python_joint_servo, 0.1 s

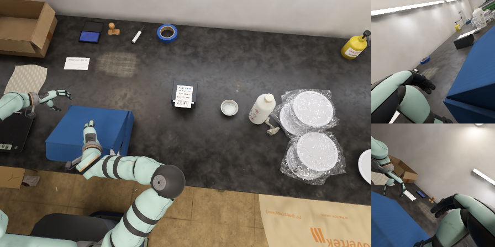R joints 122 65 -104 135 54 -65 132, 480 -55 244, 30 27 -91, 92 17 35, 59, tips 13 4 104, 18 76 105, 3 75 106. L joints 78 54 -73 67 133 -39 -14, 661 164 102, 0 -37 -93, -80 56 -23, 60, tips 13 -3 105, 17 -75 105, 4 -76 105. Torso joints 211. Base. Camera 193 -451 1185, 36 4 -93, 10 -100 0
right.servo_j([2.132, 1.142, -1.818, 2.352, 0.946, -1.143, 2.310])
right.gripper.move(0.059)
right.move_thumb(0.013, 0.004, 0.104)
right.move_index(0.018, 0.076, 0.105)
right.move_middle(0.003, 0.075, 0.106)
left.servo_j([1.366, 0.941, -1.275, 1.167, 2.320, -0.684, -0.236])
left.gripper.move(0.060)
left.move_thumb(0.013, -0.003, 0.105)
left.move_index(0.017, -0.075, 0.105)
left.move_middle(0.004, -0.076, 0.105)
torso.move(0.211)
base.move(0.000, 0.000, 0.000)

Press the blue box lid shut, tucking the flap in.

right.servo_j([2.124, 0.988, -1.762, 2.330, 1.056, -1.254, 2.536])
right.gripper.move(0.060)
right.move_thumb(0.013, 0.003, 0.104)
right.move_index(0.017, 0.075, 0.105)
right.move_middle(0.003, 0.075, 0.105)
left.servo_j([1.327, 0.881, -1.259, 1.110, 2.314, -0.668, -0.265])
left.move_index(0.017, -0.076, 0.105)
left.move_middle(0.004, -0.075, 0.106)
